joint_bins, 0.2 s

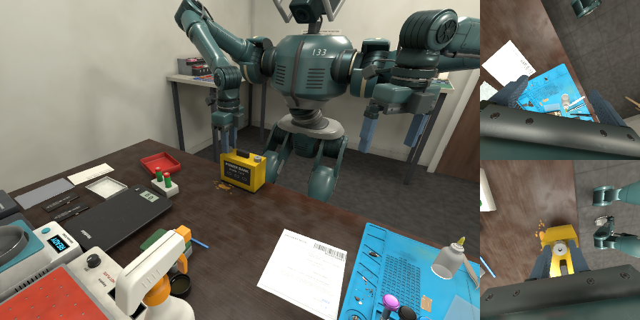R joints 122 20 -131 107 -64 57 155, 420 -88 118, 0 0 -100, -100 -6 0, 31. L joints 127 67 -115 111 -73 94 -89, 401 323 231, 0 -1 -100, -76 65 -1, 110. Torso joints 308. Base. Camera 950 316 436, -72 -49 -48, -57 82 0

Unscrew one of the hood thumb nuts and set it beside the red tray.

128 128 128 128 128 128 129 24 128 128 128 128 128 128 128 255 128 128 128 128
